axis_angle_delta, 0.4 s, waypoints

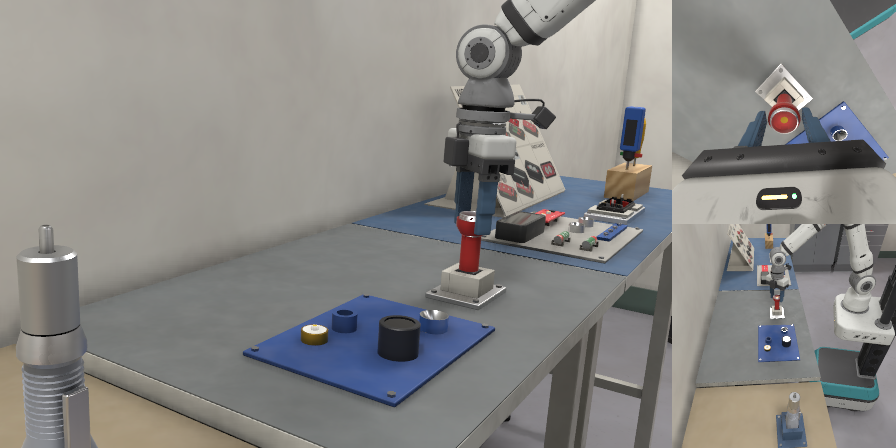R 503 135 907, 1 1 -100, -89 45 -1, 51. Camera -62 930 1121, 71 -67 -23, -68 -73 4

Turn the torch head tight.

position: 0.0 0.0 0.0; rotation: -0.02 0.00 1.00 43.5; gripper: 3.5
